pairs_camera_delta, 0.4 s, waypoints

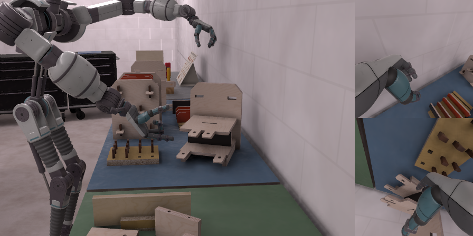R -38 23 1455, 99 -9 -8, 12 88 45, 85, tips 21 -13 152, 22 129 153, 8 54 93. L 160 -440 2162, -6 97 -22, -99 -3 16, 42, tips 21 -27 153, 34 -89 154, 9 -89 154. Base. Camera 565, -1 -96 -26

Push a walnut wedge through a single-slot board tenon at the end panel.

R: position x=-7 y=+0 z=+0 rotation rx=+3.6 ry=+3.1 rz=+0.0 grip=-12 thumb thumb_x=+0 thumb_y=+10 thumb_z=+2 index index_x=+0 index_y=-11 index_z=+2 middle middle_x=+0 middle_y=+0 middle_z=+0 | L: position x=+0 y=+0 z=+0 grip=+1 thumb thumb_x=+0 thumb_y=+0 thumb_z=+0 index index_x=+0 index_y=+0 index_z=+0 middle middle_x=+0 middle_y=+0 middle_z=+1 | base forward=+0 left=+0 turn_left=+0.0
